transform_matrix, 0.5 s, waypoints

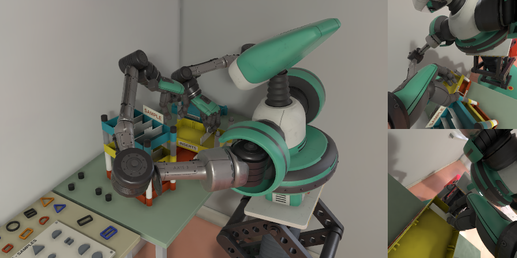R 320 -123 190, -6 5 -100, -99 -10 5, 0, tips 15 39 125, 24 54 125, 6 52 125, -10 43 56, -22 41 51. L 342 91 349, -3 -9 -100, 61 79 -9, 24, tips 15 -28 124, 24 -66 125, 6 -66 125, -10 -40 66, -21 -40 59. Base. Camera -197 1023 978, 38 -75 -53, -88 -47 3
right matrix: 0.099 -0.994 -0.057 0.320 -0.994 -0.101 0.045 -0.123 -0.051 0.052 -0.997 0.190; gripper: 0.000; thumb: 0.015 0.039 0.125; index: 0.024 0.054 0.125; middle: 0.006 0.052 0.125; ring: -0.010 0.043 0.056; little: -0.022 0.041 0.051
left matrix: -0.794 0.607 -0.031 0.342 0.607 0.790 -0.090 0.091 -0.030 -0.090 -0.995 0.349; gripper: 0.024; thumb: 0.015 -0.028 0.124; index: 0.024 -0.066 0.125; middle: 0.006 -0.066 0.125; ring: -0.010 -0.040 0.066; little: -0.021 -0.040 0.059
base: 0.000 0.000 0.000

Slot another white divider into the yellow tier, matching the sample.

right matrix: 0.099 -0.993 -0.057 0.319 -0.994 -0.102 0.047 -0.123 -0.052 0.052 -0.997 0.161; thumb: 0.016 0.052 0.120; index: 0.023 0.049 0.123; middle: 0.006 0.045 0.122; ring: -0.010 0.042 0.056
left little: -0.022 -0.040 0.059
